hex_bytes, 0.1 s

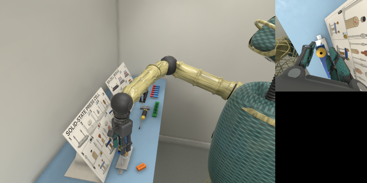R -52 595 580, -1 100 -1, -67 0 75, 44. Base. Camera 737, 2 47 88, 100 -3 0

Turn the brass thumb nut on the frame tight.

8008008008068065909B3800800800
